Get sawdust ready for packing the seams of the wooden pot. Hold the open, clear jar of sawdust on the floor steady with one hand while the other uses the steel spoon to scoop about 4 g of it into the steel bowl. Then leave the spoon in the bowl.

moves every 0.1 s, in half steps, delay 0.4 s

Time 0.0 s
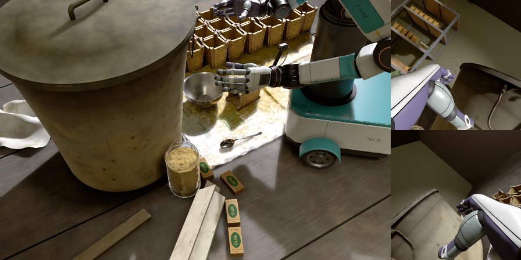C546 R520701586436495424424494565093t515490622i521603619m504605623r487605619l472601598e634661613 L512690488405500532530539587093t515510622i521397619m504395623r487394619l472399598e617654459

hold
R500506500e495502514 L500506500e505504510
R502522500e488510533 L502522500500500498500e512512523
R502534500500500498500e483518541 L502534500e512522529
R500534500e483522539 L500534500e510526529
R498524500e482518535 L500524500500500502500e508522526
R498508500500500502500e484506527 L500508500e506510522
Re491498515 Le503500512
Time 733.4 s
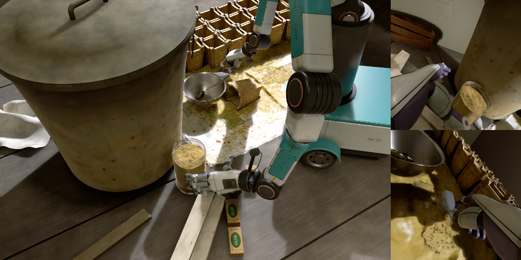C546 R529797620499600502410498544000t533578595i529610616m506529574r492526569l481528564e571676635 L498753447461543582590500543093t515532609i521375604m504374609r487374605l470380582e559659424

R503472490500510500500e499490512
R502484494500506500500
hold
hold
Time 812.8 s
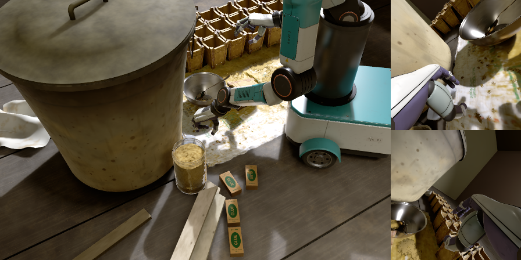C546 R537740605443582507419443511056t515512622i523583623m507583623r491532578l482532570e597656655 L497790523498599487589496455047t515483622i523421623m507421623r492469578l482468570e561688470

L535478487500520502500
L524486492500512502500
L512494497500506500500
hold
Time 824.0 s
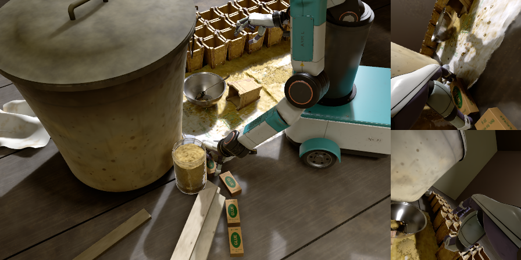C546 R537740605443582507419443511056t515512622i523583623m507583623r491532578l482532570e597656654 L500795487465593487533499406093t515509622i524397619m506396623r491469578l482468570e567684458

L542428503506480496500e456430417
L546428501508476493500e492442440
L542426501512476497500
L528430500516476503500
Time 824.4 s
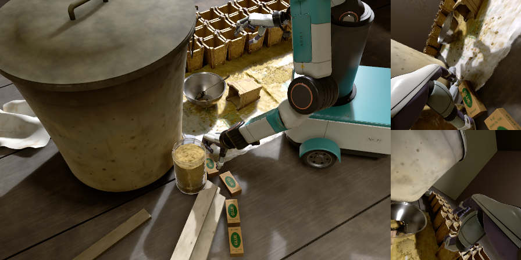C546 R538740605443582507419443511056t515512622i523583623m507583623r491532578l482532570e597656655 L502785487466593485538499408093t515509622i524397619m506396623r491469578l482468570e564675441

L516438497523478508500
L510444493525480510500
L507446489525480512500
L505448490525480512500e564480501
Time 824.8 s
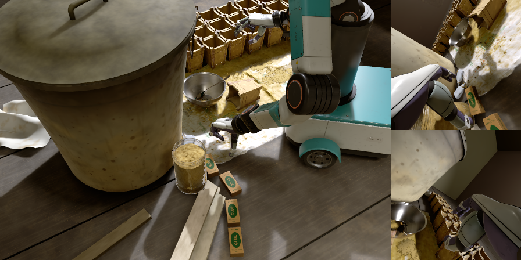C546 R537740605443582507419443511056t515512622i523583623m507583623r491532578l482532570e597656654 L512768488472595486554503416093t515509622i524397619m506396623r491469578l482468570e561661426

L507450489523480512500e542476495
L505450490523480512500e519470485
L505450490525480512500e505472484
L505454492523482512500e503476486
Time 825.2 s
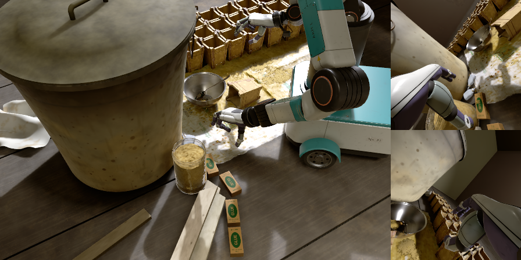C546 R537740605443582507419443511056t515512622i523583623m507583623r491532578l482532570e597656654 L514755487467594498566521428093t515509622i524397619m506396623r491469578l482468570e575655423

L506462494519484511500e503482490
L506474496513488507500e504488494
L504482496508494503500e504494498
L500492498504498502500
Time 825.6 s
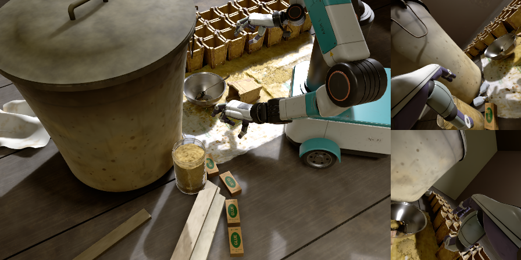C546 R537740605443582507419443511056t515512622i523583623m507583623r491532578l482532570e597656654 L516744486459590510573539444093t515509622i524397619m506396623r491469578l482468570e580648421

hold
hold
hold
hold
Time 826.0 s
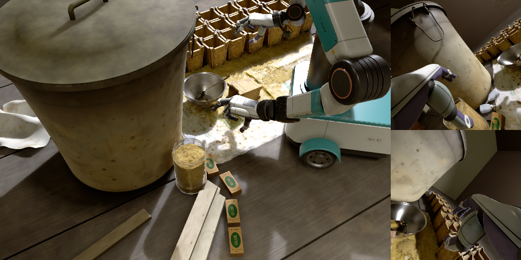C546 R537740605443582507419443511056t515512622i523583623m507583623r491532578l482532570e597656655 L516737485453587516575549456093t515509622i524397619m506396623r491469578l482468570e581645419

hold
hold
hold
hold
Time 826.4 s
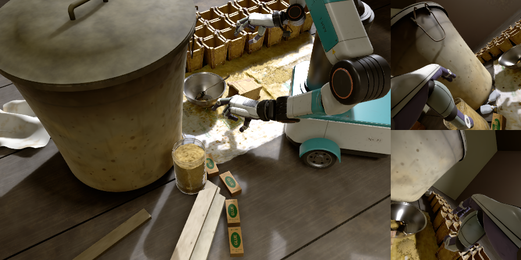C546 R537740605443582507419443511056t515512622i523583623m507583623r491532578l482532570e597656655 L516737485452586516575549456093t515509622i524397619m506396623r491469578l482468570e581645419

hold
hold
hold
hold
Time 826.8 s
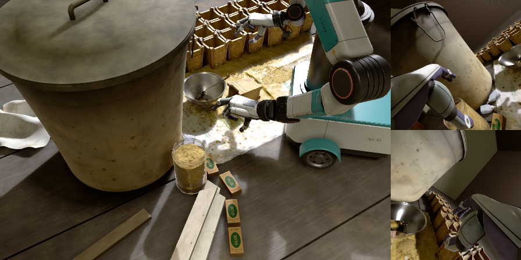C546 R537740605443582507419443511056t515512622i523583623m507583623r491532578l482532570e597656655 L516737485452586516575549456093t515509622i524397619m506396623r491469578l482468570e581645419

done
